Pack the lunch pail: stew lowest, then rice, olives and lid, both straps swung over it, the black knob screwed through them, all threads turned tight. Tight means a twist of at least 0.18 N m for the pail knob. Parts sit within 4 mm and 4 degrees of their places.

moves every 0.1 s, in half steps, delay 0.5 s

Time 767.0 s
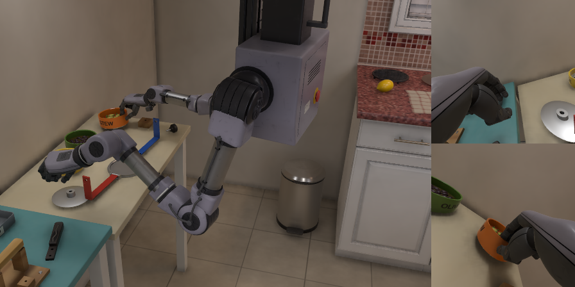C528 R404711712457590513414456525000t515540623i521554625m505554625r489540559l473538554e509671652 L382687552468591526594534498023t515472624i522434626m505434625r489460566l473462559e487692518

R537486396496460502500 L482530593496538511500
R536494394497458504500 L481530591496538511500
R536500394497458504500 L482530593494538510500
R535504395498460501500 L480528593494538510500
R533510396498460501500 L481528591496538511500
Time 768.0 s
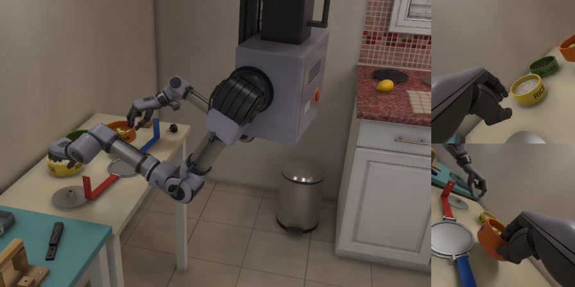C528 R423702658460590482418456464000t515540623i521554625m505554625r488542556l472539551e528688637 L372703602474589537562545436023t515472624i522434626m505434625r489460566l473462559e474683542

R506518484498490501500 L499502507
R501508493
R500504500
hold
hold
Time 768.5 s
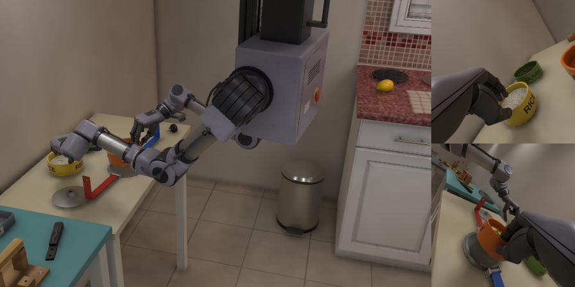C528 R429710642464589473428455447000t515540623i521554625m505554625r488542556l472539551e530690631 L370708616477589539545545423023t515472624i522434626m505434625r489460566l473462559e465675548

hold
hold
hold
R500504500498500505500
R500510500495500509500
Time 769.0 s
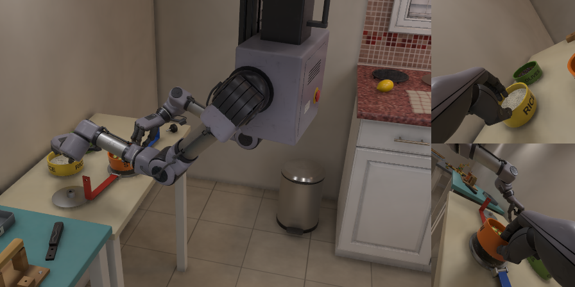C528 R429712642465589471429455446000t515540623i521554625m505554625r488542556l472539551e530690631 L370708616477589539545546423023t515472624i522434626m505434625r489460566l473462559e465675548

R501516502494500512500
R502518504494500512500
R501516502496500511500
R501512502495500509500
R500508500496500506500
R500506500501500502500t505527487i499484492m500484490r500501499l500501500
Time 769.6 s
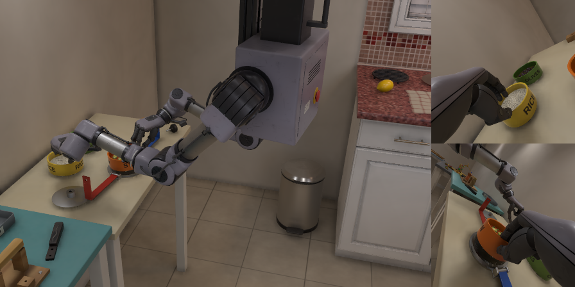C528 R429713641462587470431451447000t515540623i521554625m505554625r488542556l472539551e532690632 L370708616477589539545546423023t515472624i522434626m505434625r489460566l473462559e465675548

R500504500t501510497i500494498m500494497r500501500
R500502500t500499500i500501500m500501500r500499500l500499500
R501500502498500501500r500499501l500499500
hold
Rt500500499i500500499m500500499
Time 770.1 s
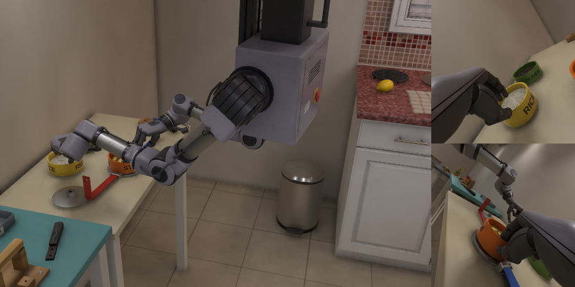C528 R429717642456584468434446448000t515540623i521554625m505554625r488542556l472539551e534691633 L370708616477589539545546423023t515472624i522434626m505434625r489460566l473462559e465675548

Rt500498499i500502499m500502499
Rt500493500i501507500m500508499r500499502l500499502
Rt500489501i501510500m500511499r500499505l500499504
Rt500492501i501507500m500507500r500499505l500500506
R500496500t500497501i500502500m500502500r500499506l500499505 L500504500
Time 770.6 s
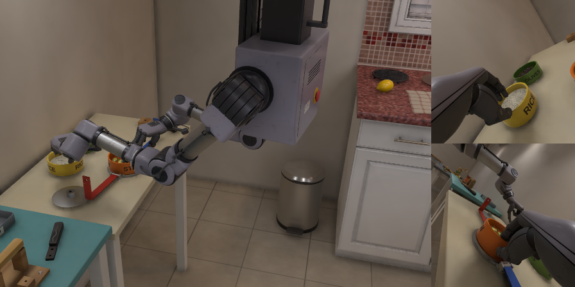C528 R429718642456584468434446448004t515537623i521557625m505557626r488542557l472539551e534691633 L370708616477589539545546423023t515472624i522434626m505434625r489460566l473462559e465675548

R500482500l500499504 L500514500
R498462501r500500503 L500526500
R495440503500506500500r500500502l500500502 L500536500
R482434509501514497500 L500538500t500497500i500503500m500503500
R455454521501524493500 L502534499t500495500i499506500m500505500
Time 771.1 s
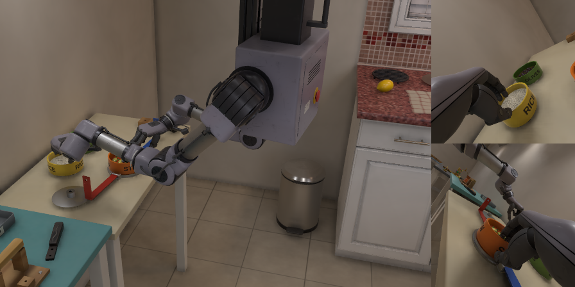C528 R429717642456584468434446448024t515527624i522566625m505566625r489540562l473538557e534691633 L370708616477589539545546423023t515472624i522434626m505434625r489460566l473462559e465675548

R429474533502534490500 L500526500t500495500m500505500
R419490538502538490500 Lt500496500i499506500m500505500
R418500541502538490500 Lt500496500i499506500m500505500
R419508540502538490500 L500500500t500496500i499506500m500505500
R416510542504540489500 Lt500496500i499507500m500506500
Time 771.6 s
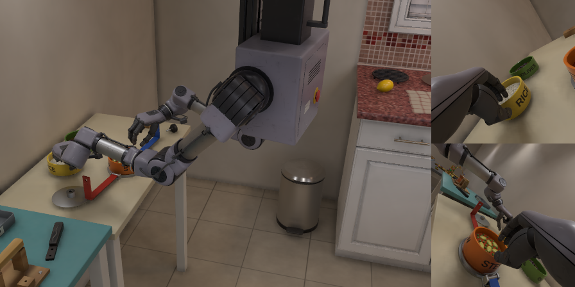C528 R425705644455585473428448454022t515528624i522565625m505566625r489540566l473538560e530690631 L370717616477589539545546423018t515470624i522437626m505436625r489460566l473462559e464675548

R414512543504540489500 Lt500496500i500502499m500506500
R418512541504540489500 Lm500506500
R419512540504538489500 Lt501488496i499509497m500505497r500500499l500500499
R426508535505534491500 Lt503474488i499516494m500512492r500500497l500500497
R446504526504526494500 Lt506462478i498524489m500518487
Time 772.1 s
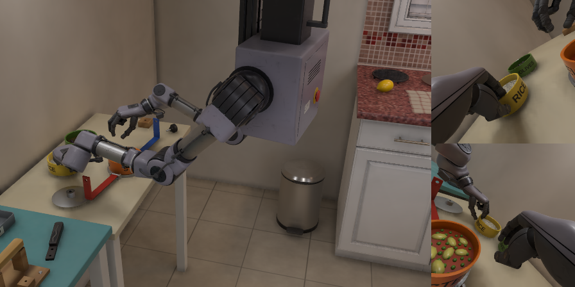C528 R403705656457590489412456482022t515528624i522565625m505566625r489540566l473538560e513682627 L370718616477589539545546423004t515464624i521444627m505444626r489460566l473462559e464674548

R471502514503516496500 Lt506463478r500500497l500500498
R489504505 Lt506463479i498524489m500519488r500500497l500500498
Lr500500497l500500498
Li498524488r500500497l500500498
Lr500499497l500499498
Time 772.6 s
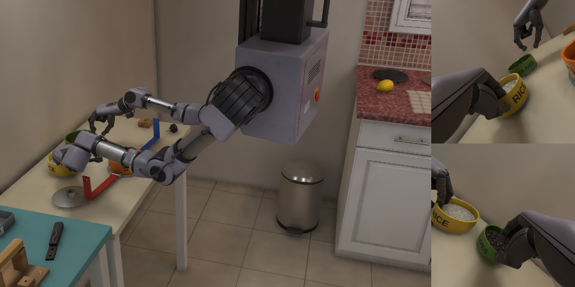C528 R384707666464593502407464509022t515528624i522565625m505566625r489540566l473538560e495667628 L370718616477589539545545423000t515461624i521447626m505447625r489460564l473462557e464674548

R502496499 L502496499500500500500
R502482499 L502482499500504500500t507463478i498523489r500499497l500499498
R500466500 L504462500501510502500
R498454501 L516436501501522502500
R498452501 L536424501500534500500r500499499l500499499
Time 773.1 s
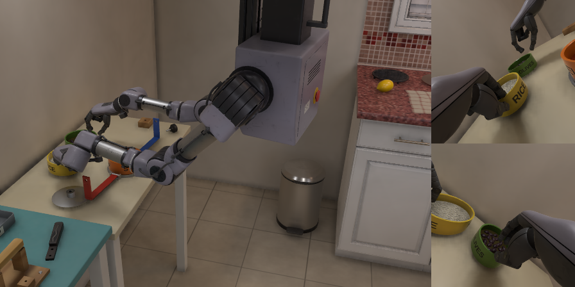C528 R382707667465593504407464512022t515528624i522565625m505566625r489540566l473538560e494665628 L370718616477589539545545423000t514460624i521448626m505447625r489459559l473462554e464674548

R500472500 L557430500500540500500t508465480i498525487m500520487l500499499
R500492500 L571446500502540499500
L582458501502542499500
L585470502502540499500
R498498501 L588480503502540499500
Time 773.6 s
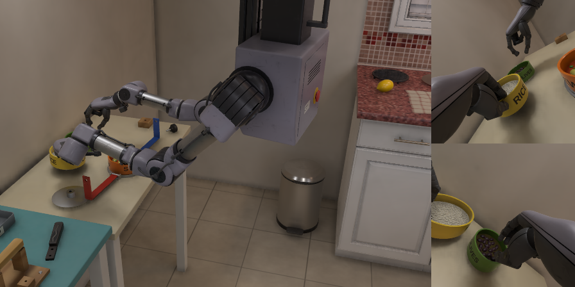C528 R382698667465593504407464512022t515528624i522565625m505566625r489540566l473538560e494665627 L374707616483590541533544417000t513458622i521446626m505446626r488458556l472461552e463675546

L589490502502540499500t508467481m500522486r500499500
L583498503502538499500
L572504503501534497500
L552512502501526497500
L531512501502518499500
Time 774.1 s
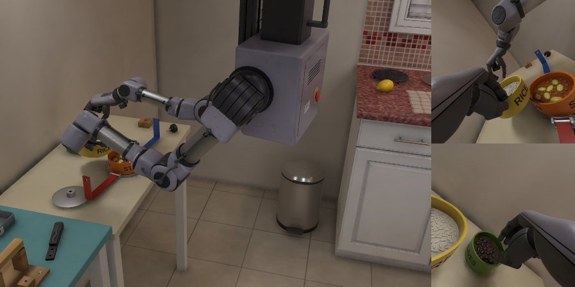C528 R382697667465593504407464512022t515528624i522565625m505566625r489540566l473538560e494665627 L396697617498590544501544410000t514458622i521446626m505446626r488458556l472460551e468678545

L516508501
L505502502
hold
L498500501
hold
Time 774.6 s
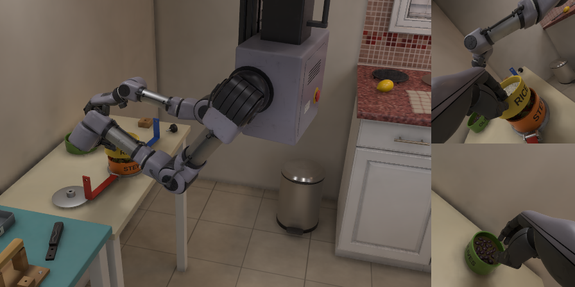C528 R382697667465593504407464512022t515528624i522565625m505566625r489540566l473538560e494665627 L413699617510590543478544413000t514458622i521446626m505446626r488457556l472460551e472681546

L500500500
Lt509467481i498526487m500522484
hold
L497500499504500498500
L497502499506500495500
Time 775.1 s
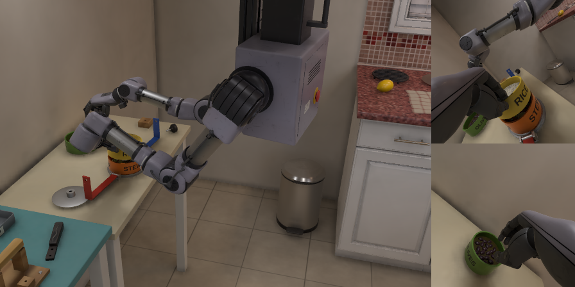C528 R382697667465593504407464512022t515528624i522565625m505566625r489540566l473538560e494665627 L413700617511590543477544413000t514458623i521446626m505446626r488457556l472460551e473681546

L496506497507500492500
L496514497507500492500
L496516497505500496500
L497512499
L500506500t506477490i499518492m500515491
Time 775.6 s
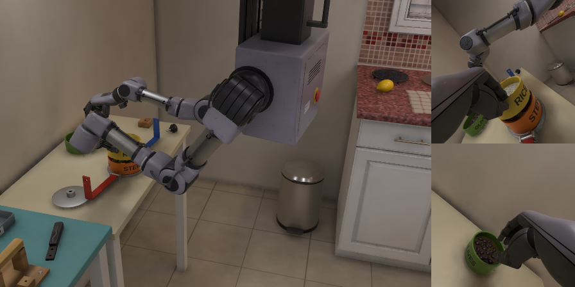C528 R382697667465593504407464512022t515528624i522565625m505566625r489540566l473538560e494665627 L413700617512589544478546414000t514458623i521446626m505446626r488457556l472460551e472681545

L500504500500500500500t501495498i500504498m500504498
L500502500t500501500i500499500m500499500
hold
Lt500501500m500500499
Li500500499m500500499
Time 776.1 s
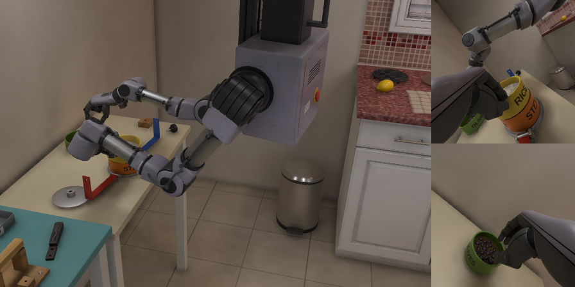C528 R382697667465593504407464512022t515528624i522565625m505566625r489540566l473538560e494665627 L413704617515587547480549415000t514459623i521446626m505446626r488457556l472460551e471681543

Lt500503499i500497499m500497499
Lt501508500i501491499m500493499r500502504l500501503
Lt501514501i501488499m500490499r500503506l500501504
Lt501509502i501493500m500493500r500503507l500501505
R500502500 L500498500t500503501i500498500m500497500r500501505l500501504
R500516500 L500486500r500500504l500501504
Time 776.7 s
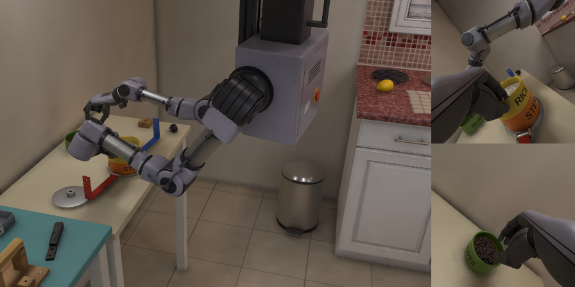C528 R382697667465593504407464512022t515528624i522565625m505566625r489540566l473538560e494665627 L413704617515587547480549415003t514461623i521443626m505443626r488457556l472460551e471681543

R501532502 L500468500t500501500i500499500m500498500
R501544502 L497446499498498496500t500505500i500495500m500495500
R501544502 L493434494495492494500t500509500i501492500m500492500r500500501
R500530500 L476444478490484489500t500508500i501493500m500493500
L460462461487476482500m500495500
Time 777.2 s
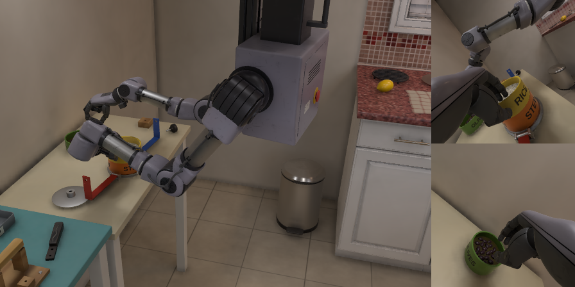C528 R382697667465593504407464512022t515528624i522565625m505566625r489540566l473538560e494665627 L413703617515587547480549415023t515472624i522433625m505434625r489460564l473462557e471681543

R500502500 L450476451485472478500
L452486454486474480500
L467492467491480486500
R500500500 L483496482494490492500
L495498494
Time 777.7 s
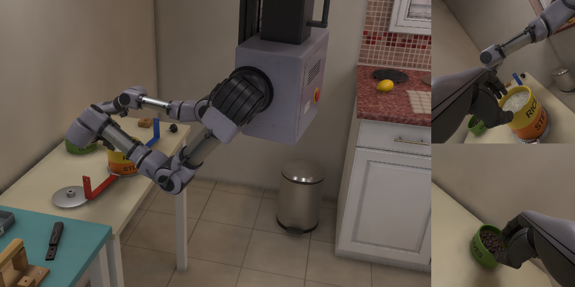C528 R383707667465593504407464512022t515528624i522565625m505566625r489540566l473538560e494666628 L410690614517588544490546412039t515480624i523426625m505426625r489460566l473462559e467679542

L497500499
hold
hold
R499512498
R497524499
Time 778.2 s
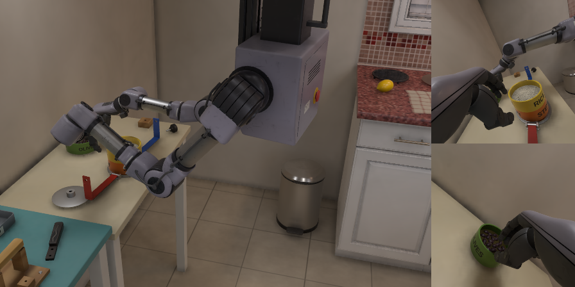C528 R383707667465593504407464512022t515528624i522565625m505566625r489540566l473538560e494666628 L401687605522590539511537408042t515482624i523425625m505424625r489460566l473462559e462677537

R498536501
R500542500501500502500t500502500i500499500m500499500
R500540500t500505500i500496500m500496500
R500530500
R500514500t500504500i500496500m500496500
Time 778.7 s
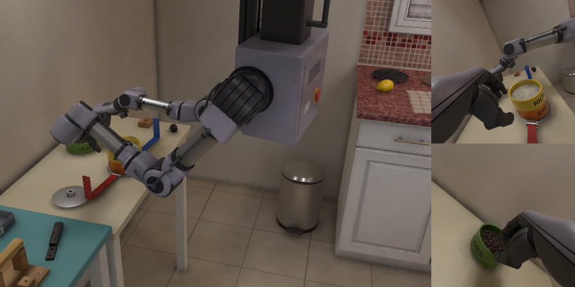C528 R382709667465593504407464512022t515528624i522565625m505566625r489540566l473538560e494665629 L401687605522590539511537408042t515482624i523425625m505424625r489460566l473462559e462677537

Rt500504500i500496500m500496500
Rt500504500i500496500m500496500 L500500500500498500500
Rt500504500i500495500m500496500
Rt500504500i500495500m500496500
Rt500504500i500495500m500496500
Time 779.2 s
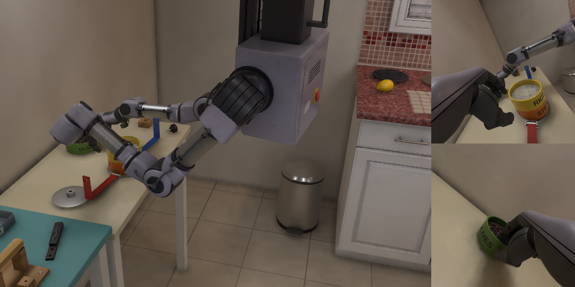C528 R382718667464593505408464512014t515532624i522562625m505562625r489540566l473538560e493664630 L401687605522590539511537408042t515482624i523425625m505424625r489460566l473462559e462677537

Rt500501500i500499500m500499500
R500502500t502515494i499493497m500494497r500500499l500500499
Rt504530485i499485493m500487492r500500497l500500497
Rt506538478i498480490m500482489
R500496500m500482489r500500497l500500497 L497500499
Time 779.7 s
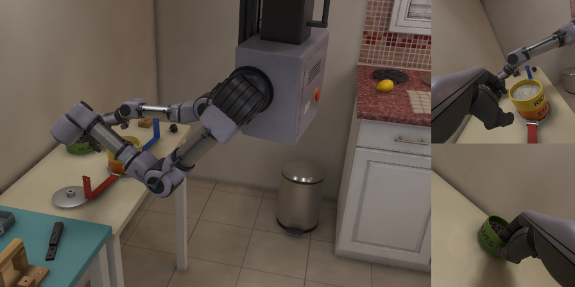C528 R382718667464593505408464512004t515537625i521556626m505557625r489540566l473538560e493664630 L401687605522590539512537408042t515482624i523425625m505424625r489460566l473462559e462678537

R500482500500498500500i498479490m500481489r500500497l500500498 L486506502498496496500
R500464500500494500500t506535480l500500498 L470516503494490492500
R507434497500484500500i498478489r500500497l500500498 L448530498490482487500
R519410493499474503500 L431542490487476482500
R534400484499468503500m500480488r500501497l500501498 L427552477486472480500
